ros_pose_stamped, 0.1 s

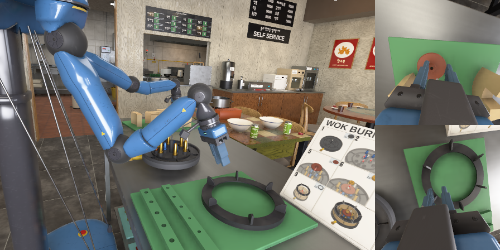R 505 -478 933, 34 -21 -91, -4 -98 21, 22. L 746 373 872, 21 1 -98, 7 -100 0, 42. Base. Camera 92 -998 1226, 45 85 -27, 89 -45 7
right_pose: {position: {x: 0.5054, y: -0.4780, z: 0.9334}, orientation: {x: 0.978, y: 0.000, z: 0.176, w: 0.110}}
right_gripper: {position: 0.0217}
left_pose: {position: {x: 0.7462, y: 0.3730, z: 0.8718}, orientation: {x: -0.994, y: -0.035, z: -0.104, w: 0.004}}
left_gripper: {position: 0.0416}
base: {forward: 0.0000, left: 0.0000, turn_left: 0.000}

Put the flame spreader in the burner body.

right_pose: {position: {x: 0.5053, y: -0.4777, z: 0.9335}, orientation: {x: 0.978, y: 0.000, z: 0.176, w: 0.110}}
right_gripper: {position: 0.0223}
left_pose: {position: {x: 0.7426, y: 0.3807, z: 0.8673}, orientation: {x: -0.994, y: -0.042, z: -0.103, w: 0.004}}
base: {forward: 0.0000, left: -0.0002, turn_left: 0.000}
